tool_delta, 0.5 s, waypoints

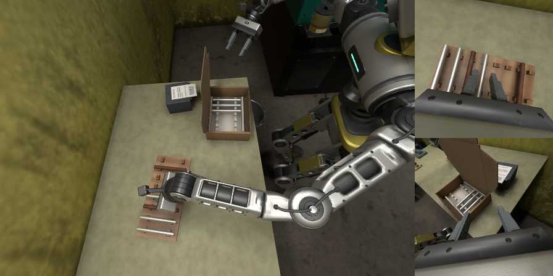R 80 542 715, -52 62 -59, -75 0 66, 60. L -208 652 134, -54 84 7, 13 0 99, 27. Base. Camera 723, -6 88 47, 100 7 0

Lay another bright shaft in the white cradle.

R500500500 L477500533 B500500500
